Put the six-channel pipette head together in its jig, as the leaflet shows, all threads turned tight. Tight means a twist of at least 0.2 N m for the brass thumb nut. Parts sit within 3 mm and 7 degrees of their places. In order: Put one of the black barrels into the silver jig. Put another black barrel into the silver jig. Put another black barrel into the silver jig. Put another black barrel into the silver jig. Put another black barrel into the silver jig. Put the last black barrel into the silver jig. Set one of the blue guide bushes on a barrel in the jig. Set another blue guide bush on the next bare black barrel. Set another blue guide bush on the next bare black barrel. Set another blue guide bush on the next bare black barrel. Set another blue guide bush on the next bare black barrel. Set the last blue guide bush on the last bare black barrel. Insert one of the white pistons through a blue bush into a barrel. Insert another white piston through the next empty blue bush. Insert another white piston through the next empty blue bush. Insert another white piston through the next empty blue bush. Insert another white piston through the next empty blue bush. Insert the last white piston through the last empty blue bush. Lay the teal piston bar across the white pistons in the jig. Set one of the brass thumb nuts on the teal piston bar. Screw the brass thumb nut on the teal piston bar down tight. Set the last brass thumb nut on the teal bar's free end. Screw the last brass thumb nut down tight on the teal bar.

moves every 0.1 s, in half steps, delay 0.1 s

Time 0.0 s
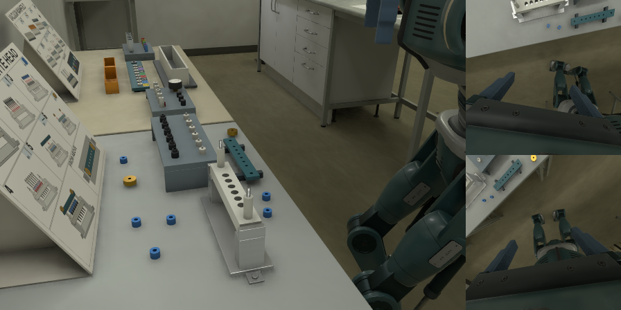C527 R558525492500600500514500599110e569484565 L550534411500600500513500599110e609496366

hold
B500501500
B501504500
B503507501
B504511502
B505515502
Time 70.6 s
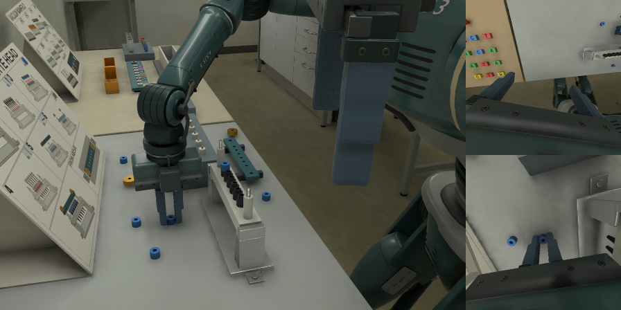C527 R472617408500600500596500528015e505527465 L517534320500600500506500600110e579496280

R500472500
R503446501
R507420500
R514406500
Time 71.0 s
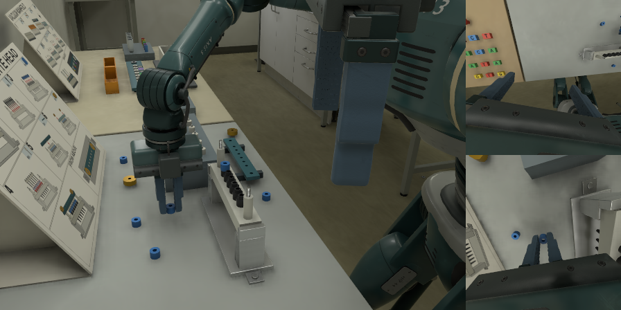C527 R472609408500600500596500528015e505523466 L517534320500600500506500600110e579496280

R524402501
R544410503
R570424503e526434529
R586446504e527440528
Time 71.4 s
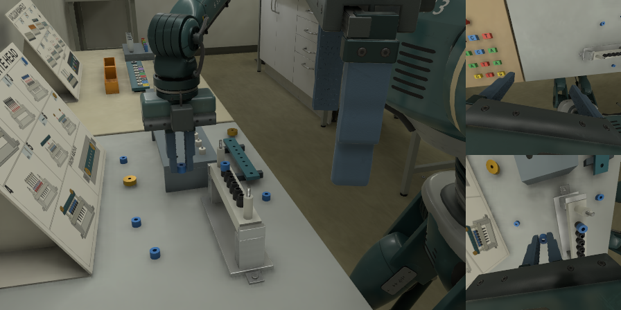C527 R479589408499600500596501528015e509510472 L517534320500600500506500600110e579496280

R591470506e523456525
R574498505e514478515
R540520503
R514526500
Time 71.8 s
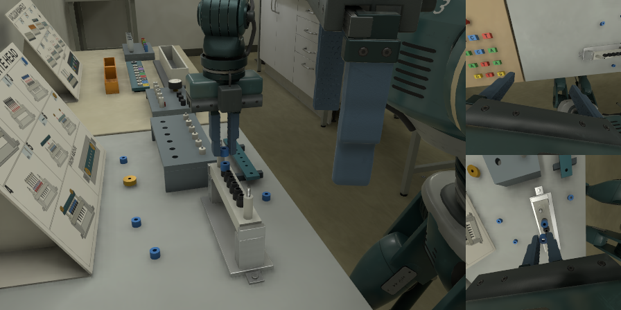C527 R496584409499600500596501528015e514500477 L517534320499600500506500600110e579496280

R504520500
R500510500
R500504500
hold
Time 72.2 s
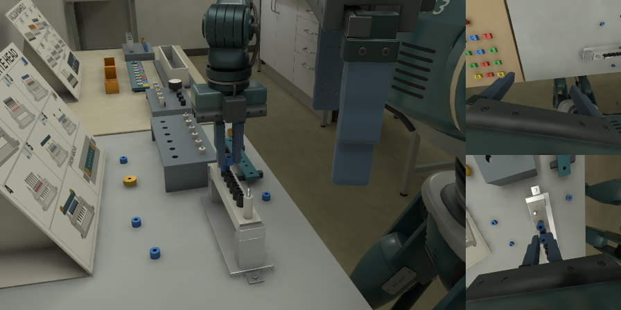C527 R497588409500600500596500528015e513502476 L517534320500600500506500600110e579496280

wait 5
R500508500
R498516501
R498516501
R500510500
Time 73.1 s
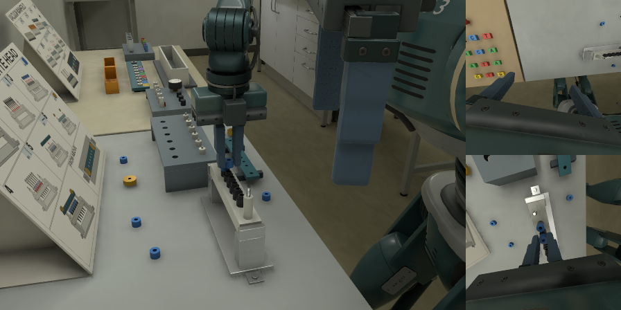C527 R497590409500600500596500528015e512503476 L517534320500600500506500600110e579496280

R500508500
R500506500
R500504500
R500504500
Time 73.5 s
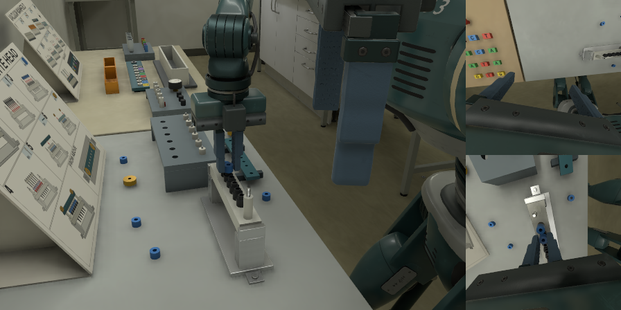C527 R497591409500600500596500528015e512504476 L517534320500600500506500600110e579496280

R500506500
R500506500
R500506500
R500504500
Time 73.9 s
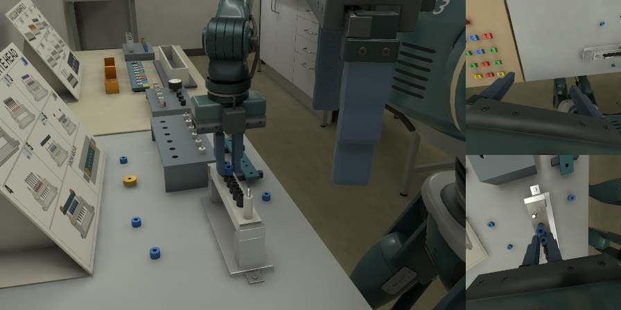C527 R497593409500600500596500528015e512504475 L517534320500600500506500600110e579496280

R500502500
hold
hold
R500502500500500500513
hold
